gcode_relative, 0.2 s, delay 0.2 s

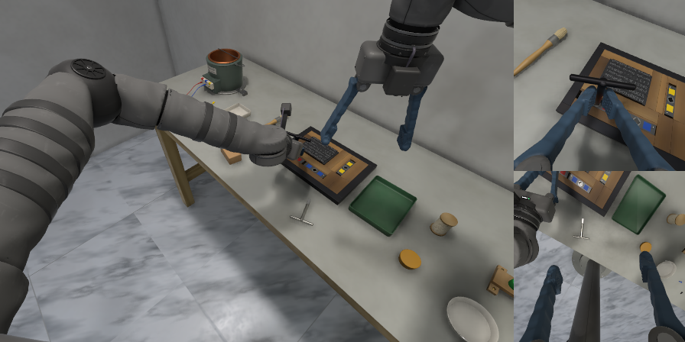R 472 -136 1118, 0 0 -100, 3 -100 0, 124. L 688 -26 888, 72 -28 -64, -36 -93 0, 10. Camera 97 11 1425, 66 9 -75, 13 -99 0

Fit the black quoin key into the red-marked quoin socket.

T2 G91 G1 X-8.4 Y3.5 Z1.2 A0.2 B0.9 C0.0 S42.2
